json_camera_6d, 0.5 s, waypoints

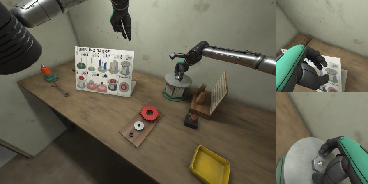R 256 -99 650, 5 76 65, 1 -65 76, 50, tips 15 14 124, 24 79 125, 6 79 125, -10 40 63, -22 40 58. L -50 -277 513, 21 64 74, 46 60 -65, 18, tips 15 -30 125, 24 -63 125, 6 -63 126, -10 -41 66, -21 -39 59. Base. Head 0 36. Camera 495, 0 -75 -66
{"right": {"position": [0.256, -0.099, 0.650], "rotation": [-0.999, 0.029, 0.041, 0.012, -0.654, 0.756], "gripper": 0.050, "thumb": [0.015, 0.014, 0.124], "index": [0.024, 0.079, 0.125], "middle": [0.006, 0.079, 0.125], "ring": [-0.010, 0.040, 0.063], "little": [-0.022, 0.040, 0.058]}, "left": {"position": [-0.050, -0.277, 0.513], "rotation": [0.863, -0.478, 0.166, 0.460, 0.604, -0.651], "gripper": 0.018, "thumb": [0.015, -0.030, 0.125], "index": [0.024, -0.063, 0.125], "middle": [0.006, -0.063, 0.126], "ring": [-0.010, -0.041, 0.066], "little": [-0.021, -0.039, 0.059]}, "base": [0.000, 0.000, 0.000], "head": [-0.001, 0.628]}

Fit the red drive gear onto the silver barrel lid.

{"right": {"position": [0.256, -0.149, 0.605], "rotation": [-0.999, 0.029, 0.042, 0.013, -0.655, 0.756], "gripper": 0.050, "thumb": [0.015, 0.014, 0.124], "index": [0.024, 0.079, 0.125], "middle": [0.006, 0.080, 0.125], "ring": [-0.010, 0.040, 0.066], "little": [-0.021, 0.039, 0.059]}, "left": {"position": [-0.050, -0.277, 0.513], "rotation": [0.863, -0.478, 0.166, 0.460, 0.604, -0.651], "gripper": 0.018, "thumb": [0.015, -0.030, 0.125], "index": [0.024, -0.062, 0.125], "middle": [0.006, -0.063, 0.126], "ring": [-0.010, -0.041, 0.066], "little": [-0.021, -0.039, 0.059]}, "base": [0.000, 0.000, 0.000], "head": [-0.002, 0.628]}
